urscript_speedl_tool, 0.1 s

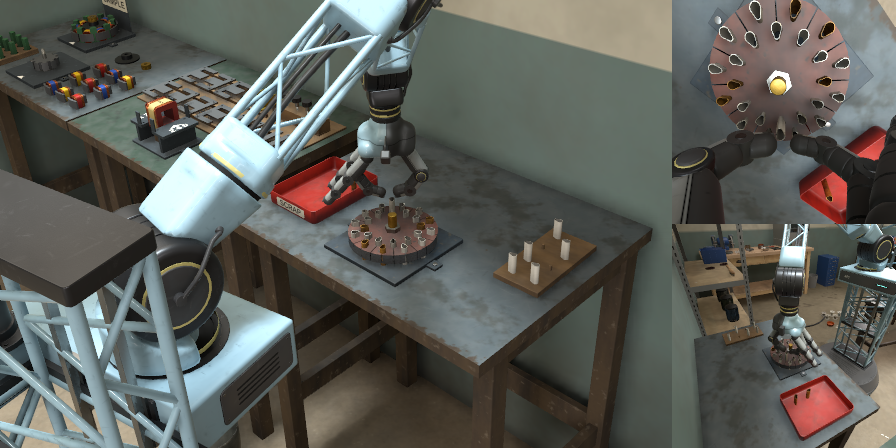R 49 908 1495, 1 100 1, -99 1 12, 13, tips 0 -20 157, 30 121 161, 0 17 160, -30 118 163. Camera 1814, -4 54 84, 100 7 0

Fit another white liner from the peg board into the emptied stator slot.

speedl(in_tool([0.000, 0.000, 0.000, 0.00, 0.00, 0.00]), a=5)
rq_move(248)
set_thumb([0.000, 0.031, 0.009])
set_index([0.000, 0.000, 0.000])
set_middle([0.000, -0.031, 0.008])
set_ring([0.000, 0.000, 0.000])
